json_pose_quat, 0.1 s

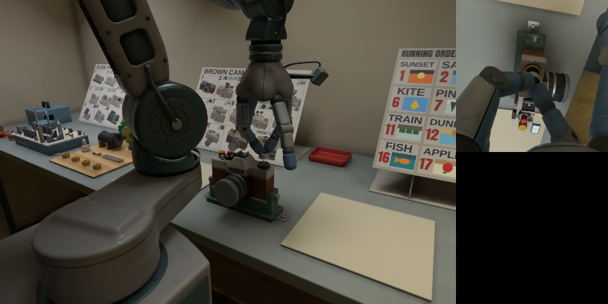R 395 -43 158, 0 0 -100, -83 56 0, 0, tips 0 -9 157, 97 0 156, 0 10 158, -97 0 156. Base. Camera -90 -313 350, 75 56 -35, 59 -81 -3
{"arm": {"position": [0.395, -0.043, 0.158], "rotation": [0.001, 0.469, -0.883, 0.001], "gripper": 0.000, "thumb": [0.000, -0.009, 0.157], "index": [0.097, 0.000, 0.156], "middle": [0.000, 0.010, 0.158], "ring": [-0.097, 0.000, 0.156]}, "base": [0.000, 0.000, 0.000]}

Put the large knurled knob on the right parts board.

{"arm": {"position": [0.403, -0.057, 0.166], "rotation": [0.001, 0.405, -0.914, 0.002], "thumb": [0.000, 0.006, 0.149], "middle": [0.000, -0.011, 0.144]}}
